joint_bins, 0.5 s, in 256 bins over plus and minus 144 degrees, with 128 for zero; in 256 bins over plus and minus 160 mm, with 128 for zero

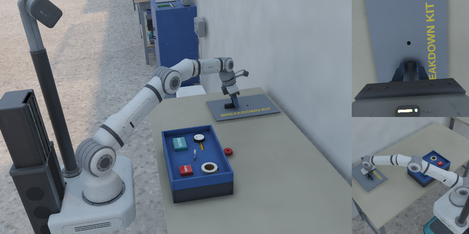R joints -36 60 44 -10 64 39, 711 434 29, 26 1 -97, 1 -100 0, 32. Torso joints 379. Base. Camera 255 -990 813, 9 86 -49, 99 -14 -7

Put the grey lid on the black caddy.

128 128 128 128 128 128 0 128 128 128 128
